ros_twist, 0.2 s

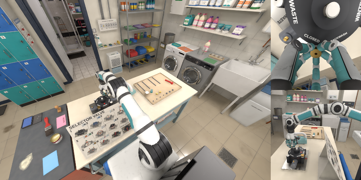R 781 19 101, 0 1 -100, 100 7 0, 21, tips 0 -18 145, 17 -5 145, 12 15 145, -11 16 146, -18 -6 145. Base. Head -33 44. Camera 13 143 856, 59 -39 -70, -55 -83 0

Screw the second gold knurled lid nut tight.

twist: {linear: {x: -0.002, y: -0.002, z: 0.000}, angular: {x: 0.00, y: 0.00, z: -1.97}}
gripper: {position: 0.006}
thumb: {thumb_x: 0.000, thumb_y: 0.000, thumb_z: 0.000}
index: {index_x: 0.000, index_y: -0.004, index_z: 0.005}
middle: {middle_x: -0.005, middle_y: 0.009, middle_z: 0.005}
ring: {ring_x: -0.005, ring_y: 0.004, ring_z: 0.004}
little: {little_x: -0.007, little_y: 0.004, little_z: 0.009}
cmd_vel: {linear: {x: 0.000, y: 0.000}, angular: {z: 0.00}}
head: {pan: 0.00, tilt: 0.00}
